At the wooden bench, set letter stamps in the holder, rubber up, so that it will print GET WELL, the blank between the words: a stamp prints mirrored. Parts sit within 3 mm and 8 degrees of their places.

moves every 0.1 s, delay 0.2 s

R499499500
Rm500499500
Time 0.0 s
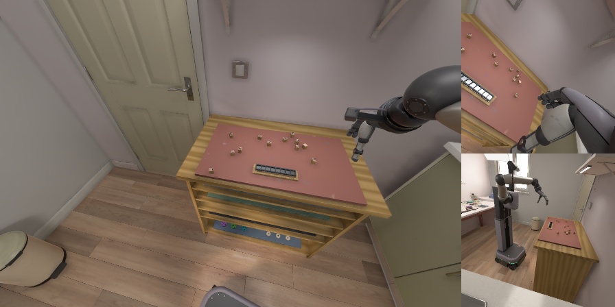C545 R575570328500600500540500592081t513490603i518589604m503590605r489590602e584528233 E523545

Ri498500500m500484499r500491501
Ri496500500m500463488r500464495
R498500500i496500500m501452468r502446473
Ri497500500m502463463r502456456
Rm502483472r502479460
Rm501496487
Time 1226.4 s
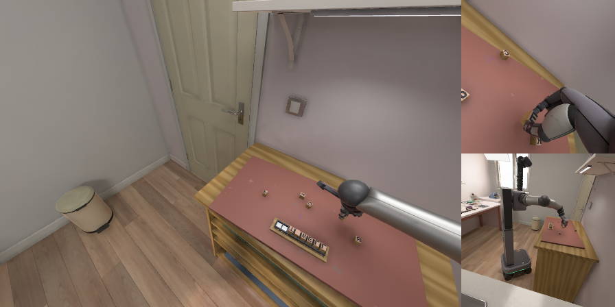C540 R594634325498600493590505543008t513524604i513552605m506537554r491535549e602565251 E500540

R416504494491474502500e471474543
R423505494492476501500e469479542
R435506494493479501500
R449505495495484501500
R466503497497490501500
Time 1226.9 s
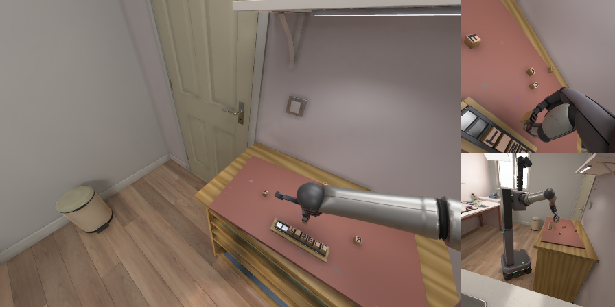C540 R560634322502598480568513572008t513524604i513552605m506537554r491535549e592552267 E500540

R482501498
R492500499
R497500499500499500500
hold
hold
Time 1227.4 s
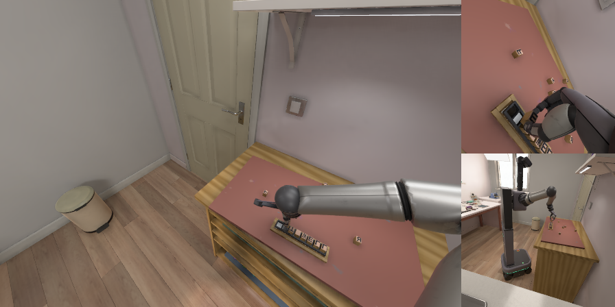C540 R546635321504597476556517581008t513524604i513552605m506537554r491535549e585549275 E500540

R499504500499501500500
R499508500498501500500
R499511500498501500500
R499510500
R500508500
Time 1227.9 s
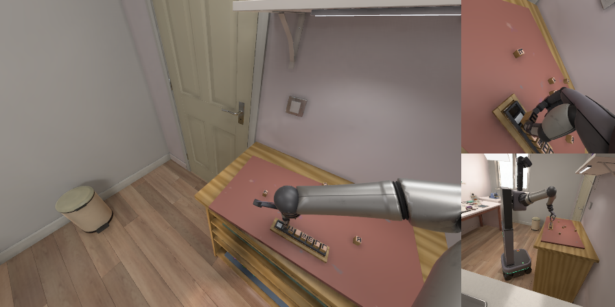C540 R546636321504597475556518581008t513524604i513552605m506537554r491535549e584549276 E500540

R500506500
R500504500501501501500
R500502501502501503500
R502501500504502508500t501507498i500495499r500501499
R503502499505503513500
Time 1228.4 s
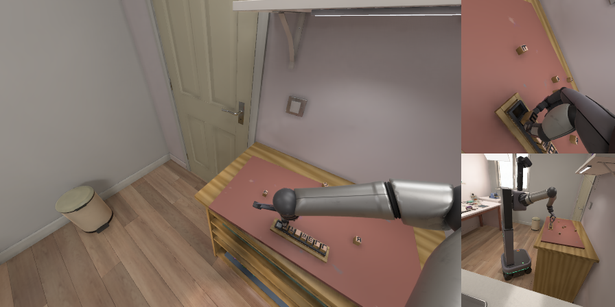C540 R546640321504597474557519580008t513524604i513552605m506537554r491535549e584551278 E500540

R503502498504503513500
R502503498502502510500
Rt501505499
Rt501504499i501495499r500499501
R499500500500500501500m500500501
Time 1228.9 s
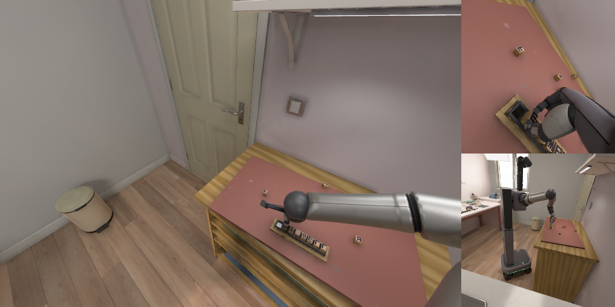C540 R547641321489597480557523579008t513525604i513553605m506537554r491536548e590554272 E500540

Ri501496499
Rt500503499m500500502r500500501
Ri500497499
R499500499502500500500t501508498i501492498m500500502r500500502
R499501498504500500500t501515496i502485495m500500501r500500501e505506496
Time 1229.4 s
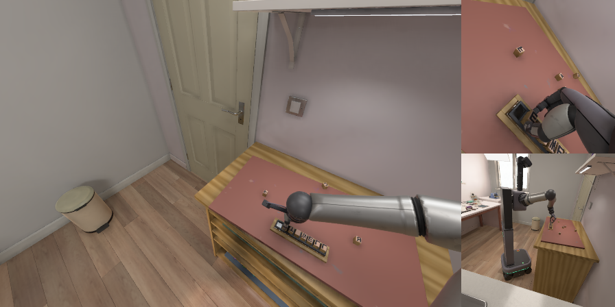C540 R547641321487597480556524579008t513524604i513553605m506537555r491535549e591555271 E500540

R499502498505500500500t502522493i503479492m500500499r500500499
Rm500500498
R499502499i504480492m500500498r500501498
Rt502519494i503481493m500500498r500501498
Rt502516495i502484494
